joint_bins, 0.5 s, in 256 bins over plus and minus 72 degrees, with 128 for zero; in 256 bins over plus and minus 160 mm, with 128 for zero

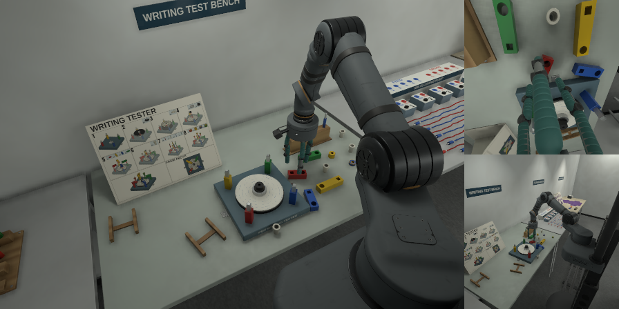R joints 35 -20 60 93 -8 31 32, 575 -195 65, -1 1 -100, -83 -56 0, 65. Torso joints 863. Base. Camera -23 296 786, 70 -27 -66, -42 -90 -7

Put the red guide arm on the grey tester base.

128 128 132 126 129 125 128 129 128 128 128 128
